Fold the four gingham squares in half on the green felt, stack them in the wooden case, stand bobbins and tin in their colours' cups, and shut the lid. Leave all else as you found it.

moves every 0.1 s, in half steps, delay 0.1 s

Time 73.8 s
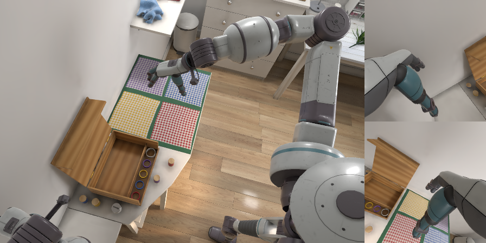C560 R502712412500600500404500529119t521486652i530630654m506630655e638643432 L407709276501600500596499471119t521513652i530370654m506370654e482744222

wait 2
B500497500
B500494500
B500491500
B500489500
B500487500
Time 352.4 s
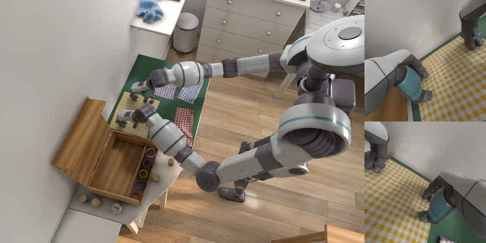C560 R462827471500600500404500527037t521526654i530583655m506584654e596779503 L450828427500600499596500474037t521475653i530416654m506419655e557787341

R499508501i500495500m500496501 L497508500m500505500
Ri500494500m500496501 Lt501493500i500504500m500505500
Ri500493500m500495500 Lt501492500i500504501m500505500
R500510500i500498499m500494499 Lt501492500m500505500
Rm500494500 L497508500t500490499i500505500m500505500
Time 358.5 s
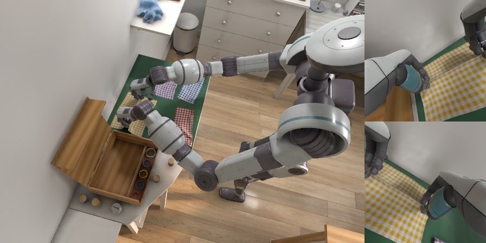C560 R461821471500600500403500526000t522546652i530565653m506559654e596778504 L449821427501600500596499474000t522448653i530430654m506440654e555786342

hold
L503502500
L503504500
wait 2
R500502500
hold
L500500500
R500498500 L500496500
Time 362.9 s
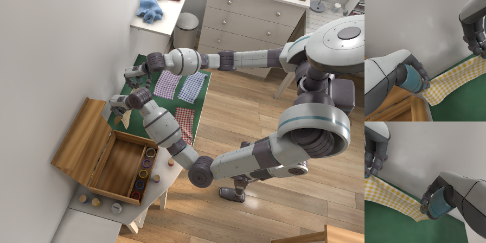C560 R455795473496600501404496527000t522546652i530565653m506559654e588769507 L443795429495600501596505473000t522448653i530430654m506440654e547779344

R499502501500500503500 L500502500501500501500
R497506500 L500506500e503502491
R500512500501500504500 L500512500501500504500e505506489
R499516499503500506500 L500516500502500507500
R500524500502500507500 L501524501502500507500
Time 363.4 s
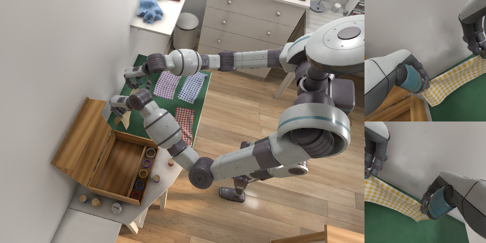C560 R455798473492600502404492526000t522546652i530565653m506559654e590771507 L443798429492600502596508473000t522448653i530430654m506440654e549780342

R500526500502500510500 L503526500503498508500
R501526501502500510500 L500526500503498508500
R503528500503500511500 L501530499503498508500
R503528500504500510500 L501528499503500511500
R507528498504500510500 L507528498503500511500
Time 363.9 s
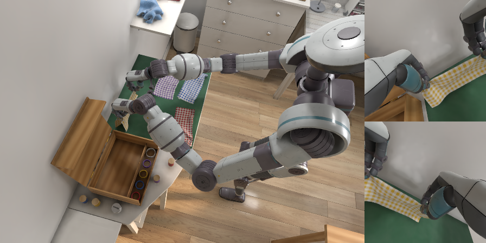C560 R455804473485599504405484526000t522546652i530565653m506559654e595776507 L443804429485599504595516474000t522448653i530430654m506440654e554784340

R511524497502500510500e524516507 L511526497503500511500
R515524495502500510500 L514522497502500510500
R520522497502500510500 L521524495503500508500
R524526492503500508500 L523524494503500508500
R525522491504500510500 L527526492503500508500
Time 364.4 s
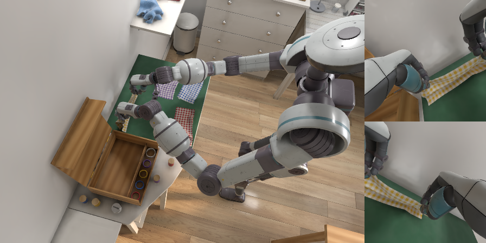C560 R459811472476597507407475526000t522546652i530565653m506559654e602781508 L447811428476597507593525475000t522448653i530430654m506440654e561790336

R527522490504500510500 L525522491503500511500
R530522492502500510500 L528522491503500511500
R528524494502500510500 L530522492502500510500
R528522494502500510500 L528520494503500508500
R527522492503500508500 L527520492503500508500e532516478
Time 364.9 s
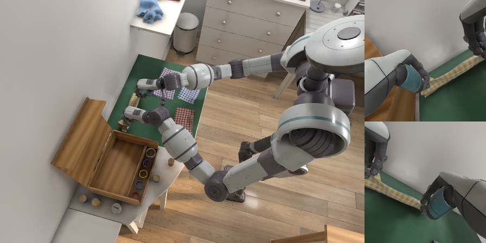C560 R465816470468594508409467525000t522546652i530565653m506559654e612787508 L453815426468594509591533475000t522448653i530430654m506440654e571795331

R527520492503500508500 L527520492503500508500e532514478
R525520491503500508500 L527518492503500508500
R527518492503500508500 L527522492502500507500
R528518494503500508500e534514502 L527520492502500510500
R528518494503500508500 L527518492502500510500
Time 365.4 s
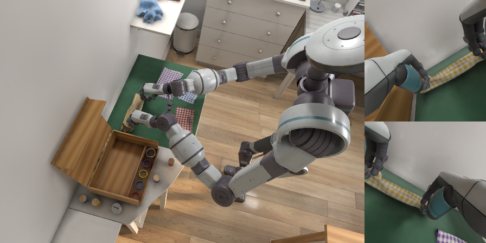C560 R472820468461592511412460524000t522546652i530565653m506559654e621791507 L460820424461591511588540476000t522447653i530430654m506440654e579799327

R528518491503500508500 L528518491503500508500
R527516490502500507500 L528516491502500507500
R527514492502500507500 L527514492502500507500
R523512494502500507500 L523512494502500507500
R520512494 L518510495
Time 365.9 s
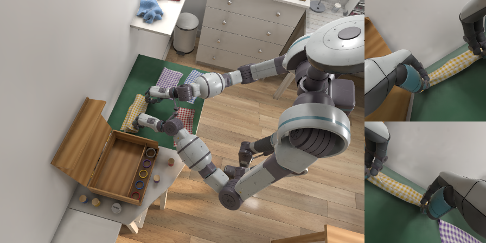C560 R478824467455588512415453523000t522546652i530565653m506559654e629795506 L466824423455588513585547477000t522447653i530430654m506440654e589803324

R514508497501500504500 L514508497501500504500
R508504497 L508504497
R504504499
R500500500
hold
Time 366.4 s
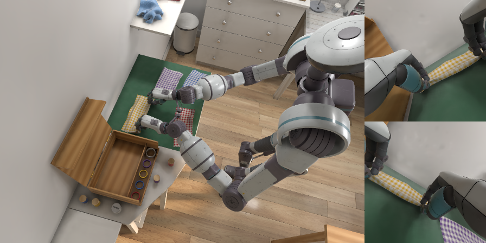C560 R480825466453588513416452523000t522546652i530565653m506559654e632797506 L468825422453587513584548477000t522447653i530430654m506440654e592804323

hold
R503500500 L503502500
R507500498 L507502498
R511502497 L508502497
R511502497 L510500496499498499500
R510502498501500499500e504498507 L508500497
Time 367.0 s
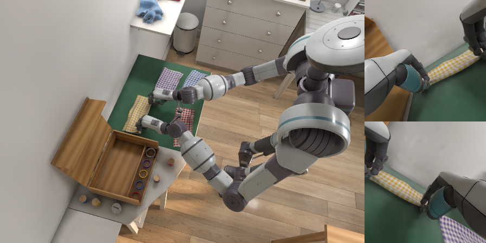C560 R482825466453588512416452523000t522546652i530565653m506559654e634797506 L470825421454588513585548477000t522447653i530430654m506440654e593804322

R508500500e502496507 L508502500
Re501498504
hold
hold
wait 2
Rt500499500i500504500m499505500 Lt500499499i500500499m500496500
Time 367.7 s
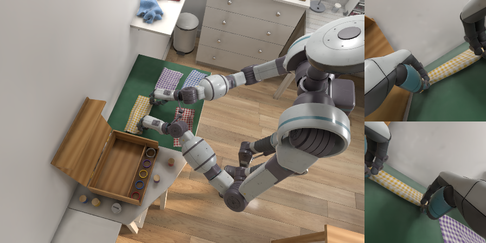C560 R483825466454588513415452523000t522546652i530565653m506559654e634797507 L471825421454588512585548477000t522447653i530430654m506440654e594805323

Rt499491501i500513501m499513500 Lt499512500i500491500m500483501
Rt499486501i500517501m499528503 Lt499520500i500486500m500479500
Rt499487501i500517501m500521501 Lt499521500i500487501m500484500
Rt500491501m500513500 Lt500513500m500488500
Rt500492501
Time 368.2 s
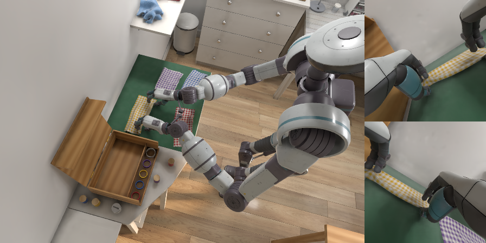C560 R483825466454588513415452523028t521536652i530584654m506584655e634797507 L471825421454588512585548477028t521466653i530416654m506419654e594805323

R501504499t500492501 Lt500505501
Rt500491501
Rt500491502 Lt500505501
Rt500490502 Lt500506501
Rt500490502 L500502500
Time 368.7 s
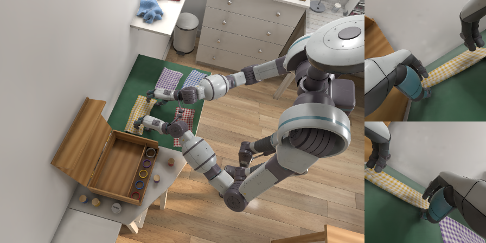C560 R483824465454588513415452523031t521534653i530586654m505585655e634797507 L471825421454588512585548477031t521467653i530415655m506414655e594805323

Rt500489502 Lt500507501
hold
Rt500488502 Lt500507501
Lt500507501
Rt500488502 Lt500508501
hold
Rt500488501
Rt500487501
Lt500508502
hold
R504508499499500499500 L503502497
R508506497499500496500t500487502 L506502497500500497500
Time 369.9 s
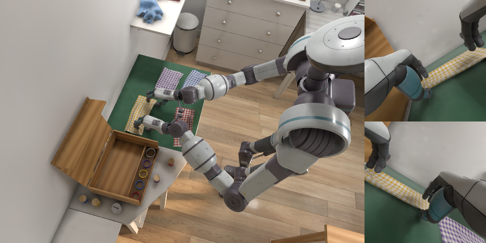C560 R483824465454588513415452523034t521531653i530586654m505585655e634797507 L471825421454588512585548477033t521469654i530415655m506414655e594805322

R513504496498500493500 L513498496497500494500
R517500494498500490500 L514494494497502492500t500507500e488492483
R515498495497500489500 L513490496497502489500e480488483
R510494496495500485500t499492500 L508484497497500486500t500503500
R503488497495500482500 L503480500495500482500t500496499
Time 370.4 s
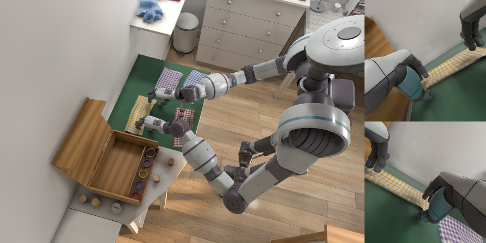C560 R486823465460591511412459524041t522524655i530586654m505585655e633795509 L474823420460591511588542476041t521476654i530415655m506414655e591803320

R497484500494500480500t500501500 L497480500494500480500t500494499
R496482501493500479500t500508499 L493480502493502479500t500494499
R493482502494500477500t500510499 L494480503493500479500
R493480502494500477500t500508499 L493480502494500477500
R492480503494500480500 L492482503495500479500
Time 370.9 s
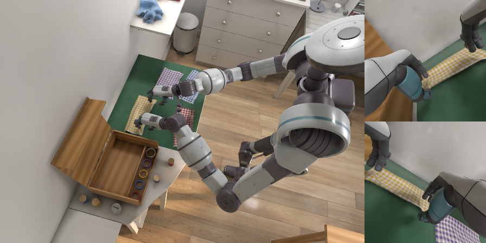C560 R486819464477597507406476526037t521528654i530586654m505585655e623791510 L474818420476597506593525474035t522470653i530415655m506414655e581799322

R492482503494500483500e462478508 L490484502495500482500
R492484503495500485500 L492486503495500485500
R494490503497500489500 L493492502497500489500
R496494501498500493500 L496492501498500493500
L500498500499500496500
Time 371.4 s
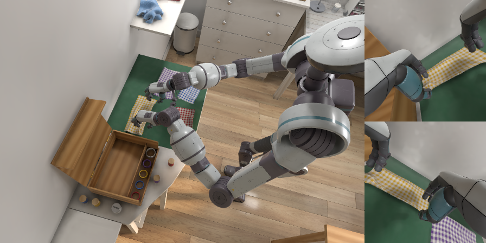C560 R485816465490599503404490526035t521530653i530586654m505585655e616787511 L473815421490599503596511474035t522470653i530415655m506414655e573796326

hold
R500500500
hold
Rt500502500i500499500m500498500 Lt500499500i500502500m500502500
R500502500499500499500t500501500i500501500m500499500 L499504501t499500500i500501500m500501500
R499506499500498497500t500504499i500498499m500498499 L499508501500502500500t500496499i500503499m500501499
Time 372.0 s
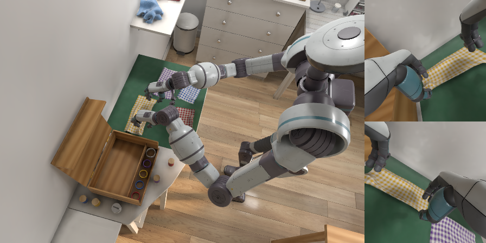C560 R485815465491600502404490527033t521531653i530585654m505584655e616787511 L473815421490599503596510474033t522470653i530416655m506416655e573796326

R499510499500496497500t500501500i500499500m500499500 L497512503499504499500t500499500i500501500m500501500
R497516497500494497500i500501500 L496518501500504497500i500499500m501500500
R497520497t500503500i500500501m500499500 L494522503499504496500t500498500i500501500m500501500
R497522497497496497500t500507498i500497499m500497499 L494526503499506496500t500493499i500504499m500502499
R497524497499496499500t500501500i500498500m500499500 L494526503t500499500i500501500m500501500
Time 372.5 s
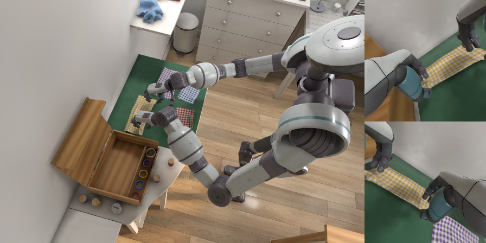C560 R484819464493600502403493523028t522535653i530584654m506582654e615787511 L472819421493600502595508470028t522466653i530418654m506417654e572795327

R497526500499496499500t500500501 L497528500
R499528499t500502500i500499500m500499500 L499530501t500498500i500501500m500501500
R497526500t500498500i500499500m500501500 L497528500t500501500i500499500m500499500e503500494
R499522499t500498500 L497524500t500497500i500501500m500501500e501500496
R499516501 L497514500t500502501i500499501
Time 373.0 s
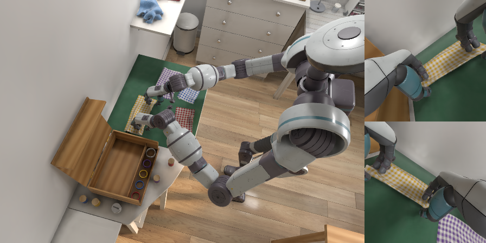C560 R484825464494600501403494521027t521535653i530582654m505582654e616788510 L471826421493600502595507469027t521465653i530419654m506417654e573796326

L501510501
Lt500502500i500499500
L500500500
hold
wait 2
L500502500
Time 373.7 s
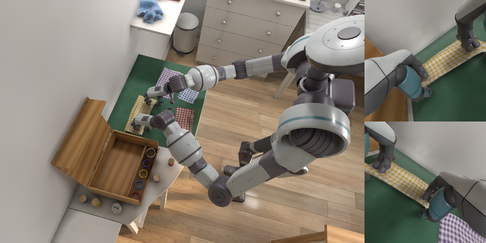C560 R484826464493600501403493521028t521534653i530582654m505582654e616788510 L471827421493600502595507469028t521467653i530418654m506418654e573796326

R500502500
R500504500 L500504500
R500506500 L500506500
L500506500
R500506500 L500508500
hold
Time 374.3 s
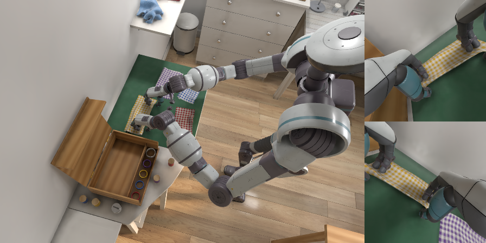C560 R484827464493600501403493521028t521534653i530582654m505582654e617788510 L471827421493600502595507469028t521466653i530418654m506418654e573796327

hold
Rt500503500i500498500m500497500 Lt500498500i500503500m500503500
R499504499t500504500i500497500m500495500 L499506501t500497500i500504500m500504500
L499504501i500504500m500504500
Rt500505500i500497500m500495500 Lt500497500i500504500m500504500
Ri500497500m500495500 Lt500496500i500504500m500504500
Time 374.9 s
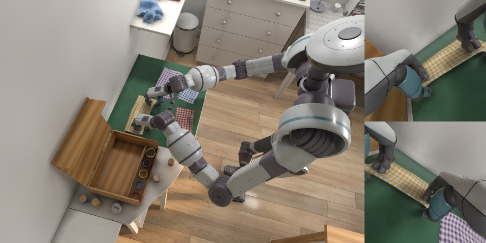C560 R484827464494600501402494521022t521536653i530580654m505578654e616788510 L471827421494600502595507469022t521465653i530422654m506422654e573796327

Rt501505500i500497500m500495500 Li500504500m500504500
R499502501t501505500i500497501m500495500 Lt500496500i500504500m500504500
Rt500505500i500497501m500495500 Lt500495500i500504500m500504500
Rt500505500i500496500m500495500 Li500505500m500504500
Rt500505500i500493500m500495500 Lt500495500i500505500m500504500
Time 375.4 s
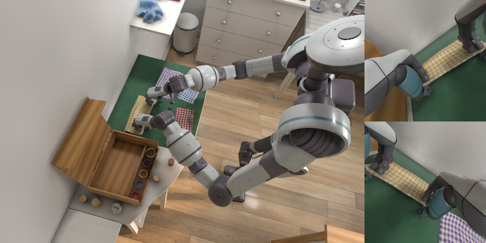C560 R484827464494600501403494521010t521542654i529575655m505570655e617788510 L471827422493600502595507469012t521461653i530428655m506428654e573796327

Rt500506500i500494500m500495500 Lt500495500i500505500m500504500
Rt500506500i500494500m500495500 Lt500494500i500505500m500505500
Rt500506500i500493500m500495500 Lt500494500i500505500m500505500
R497504500t500506500i500493500m500495500 Lt500494500i500505500m500505500
Rt500508499i500492498 Lt500494499i500506499m500505500
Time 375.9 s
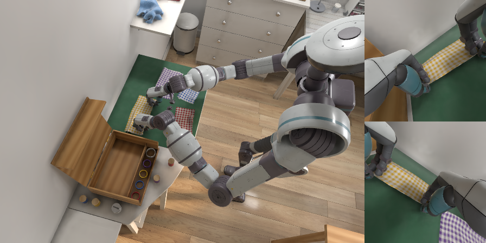C560 R484827464493600501403493521000t521548654i530567656m505563655e616788510 L471827422493600502595507469000t521455654i530435655m506435654e573796327

Rt500508498m501497499 Lt500493499
R500506500t501513496i500492497m501496498 Lt500493499i500504499
Rt501515495i500492497 Lt501495499
R500504500 L499506499t501491498i499507498m500502499
Lt501488496i499509497m500504498
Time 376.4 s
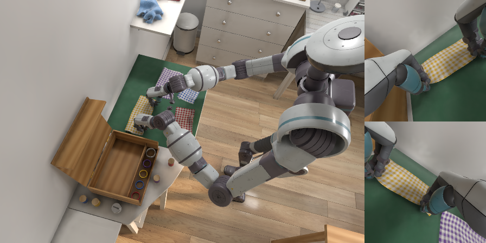C560 R483827464493600501403493521000t521547655i530562655m506561655e616788510 L471827422493600502595507469000t521453654i530436655m506438655e573796327

Li499509497
hold
hold
L500504500
R500504500
hold
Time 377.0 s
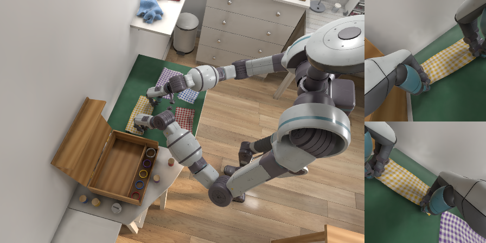C560 R484827464493600501403493521000t518548654i530558653m506559654e617788510 L471827422493600502595507469000t521453654i530437655m506439654e573796327

R499504501 L499506499
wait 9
L500504500
hold
hold
R499500501
R499498501
R499494501503500500500
R500490500
R499488499
R499490501
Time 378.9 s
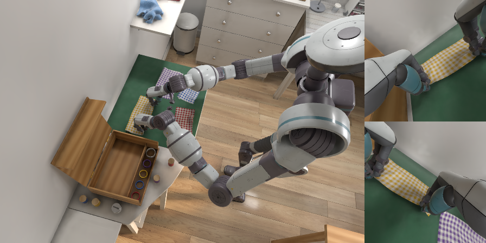C560 R484825464494600502403493521000t519548654i530558653m506560654e616788510 L471827422493600502595507469000t521453654i530437655m506439654e573796327

hold
hold
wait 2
Rt503503499i500506501m500505500
hold
Rt502503499i500506501
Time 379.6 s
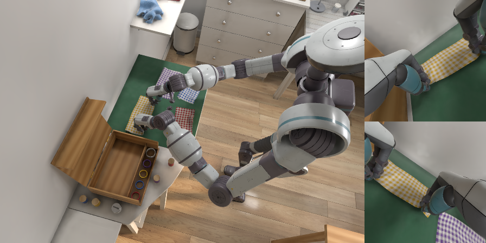C560 R483824465494600502403493521000t519548654i530559654m506562654e616788510 L471827422493600502595507469000t521453654i530437655m506439654e573796327

Rt502503499i501508502
Rt502500500i501504500m500503501
R499500499t502489500i501516502m499513501
R497498500t503484500i501525502m500519501
R496498501t502478499i500526500m500523500
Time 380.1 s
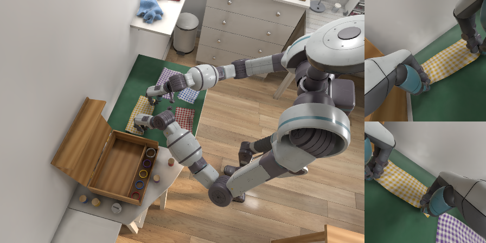C560 R483824464494600502403493521014t520540654i531573656m506575655e615788510 L471827422493600502595507469000t521453654i530437655m506439654e573796327

R496496501m500514499
R496496501499500501500i499510498m500509499
R496496501t500497500i499504499
R497498503
R496498501
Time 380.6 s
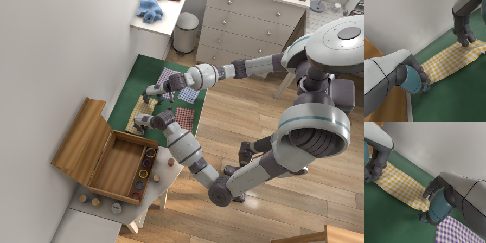C560 R482823465493600501403493521047t521524653i530591654m506591654e615787510 L471827422493600502595507469000t521453654i530437655m506439654e573796327

R496498501
hold
hold
hold
R500506500
R501510501500502497500
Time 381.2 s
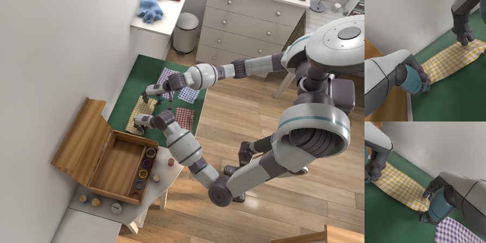C560 R482823465493600501403493521047t521524653i530591654m506592654e615787510 L471827422493600502595507469000t521453654i530437655m506439654e573796327

R503514500499502496500
R501514499499500496500
R501514499
R500512500500500497500
R501508501500500497500
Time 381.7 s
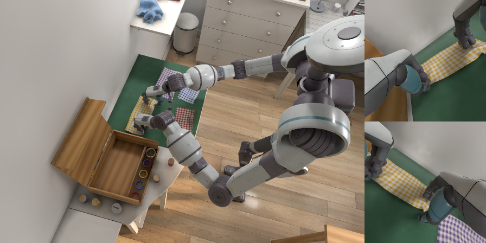C560 R483826465496600501403496522047t521524653i530591654m506592654e615788509 L471827422493600502595507469000t521453654i530437655m506439654e573796327

hold
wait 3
R500502500
R500506500
R499508499
R497508500
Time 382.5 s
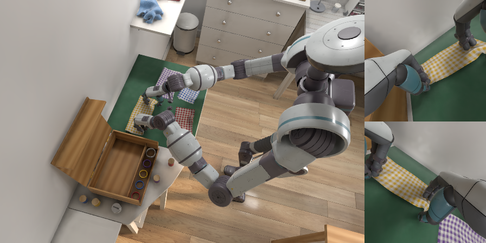C560 R483827465497600501402497522047t521524653i530591654m506592654e614788509 L471827422493600502595507469000t521453654i530437655m506439654e573796327

R499510501
R500508500
Rt501501500
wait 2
Rt501505500i500497500m500497500
Ri500496500m500495500
Ri500496500
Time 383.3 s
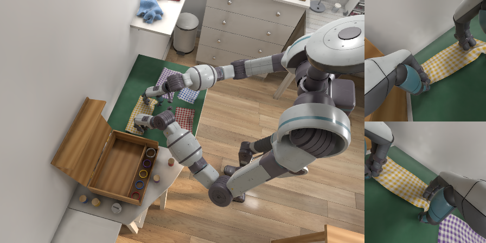C560 R483827465497600500402497522045t521525653i530590654m506590654e614788509 L471827422493600502595507469000t521453654i530437655m506440654e573796327

Rt501506500i500496500m500495500
R499506501i500496500m500495500
Rt501506500i500496500m500495500
Rt501507499i500496500m500495500
Ri500496500m500495500
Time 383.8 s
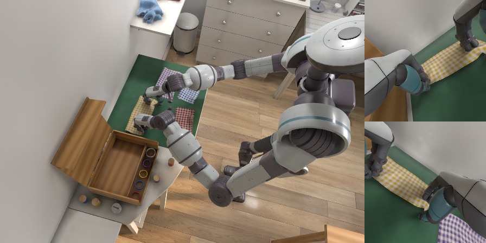C560 R483827465497600500402497522035t521527654i530583654m506582654e614788509 L471827422493600502595507469000t521453654i530437655m506440654e573796327

Rt500507499i500496500m500495500
Rt500505500i500496500m500495500
Ri500496500m500495500
Rt500505500i500495500m500495500
Rt500506500i500495500m500495500
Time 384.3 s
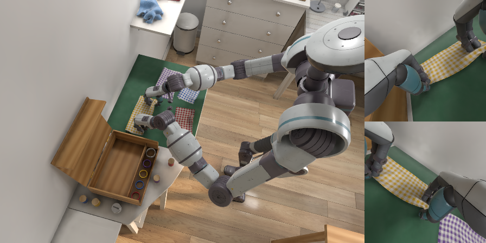C560 R483827465497600501402497522024t521532653i530577654m506575654e614788509 L471827422493600502595507469000t521453654i530437655m506440654e573796327

Rt500507500i500495500m500495500
Rt500507500i500495500m500495500
Rt500507499i500495500m500495500
Rt500508499i500495500m500495500
Rt500508499i500495500m500495500
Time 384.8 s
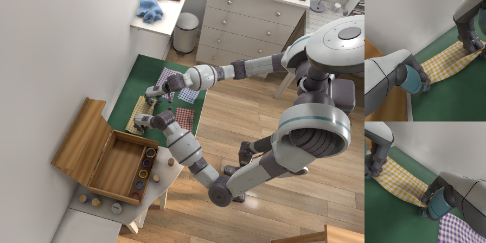C560 R483827465497600501402497522010t521539654i530570655m506567655e614788509 L471827422493600502595507469000t521453654i530437655m506440654e573796327

Ri500495500m500495500
R499508501t500505500i500494500m500495500
Rt500505500i500494499
Rt500506500
Rt500508499
